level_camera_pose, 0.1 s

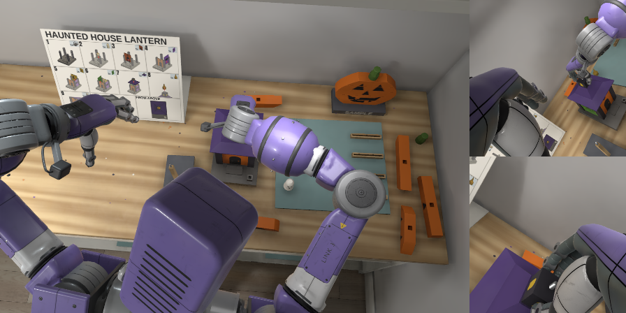R 5 930 477, -1 100 1, 12 -1 99, 31, tips 15 24 124, 24 69 125, 6 69 125, -10 43 56. L -239 645 294, -1 100 0, -59 0 -80, 96, tips 15 12 123, 21 -106 124, 4 -106 125, -13 -107 122. Base. Camera 1146, 0 93 37, 100 0 0
R501733369499600501512499599031t500500500i500500500m500500500r500500500 L440661324499600500441500420096t500500500i500500500m500500500r500500500 B500500500

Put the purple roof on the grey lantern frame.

R501734369499600501511499599016t502521494i499490498m499489497
